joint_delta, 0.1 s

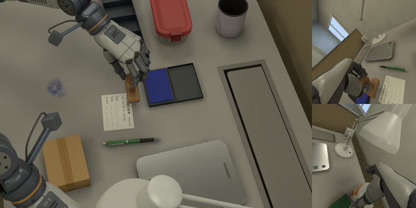R joints 96 17 -77 91 -119 93 -110, 509 9 235, 0 0 -100, 100 0 0, 96, tips 15 -12 123, 21 106 124, 4 106 125, -13 107 122, -28 104 102. L joints -44 46 55 126 69 -55 -4, 347 401 110, 27 0 -96, -96 2 -27, 23, tips 16 -28 125, 21 -65 126, 4 -67 126, -12 -59 122, -28 -61 109. Torso joints 601. Camera 783 -170 1103, -29 46 -84, 84 55 1

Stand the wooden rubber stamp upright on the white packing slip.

L486461476562458506522485t501479494i499511496m500509497r500500500l500499500
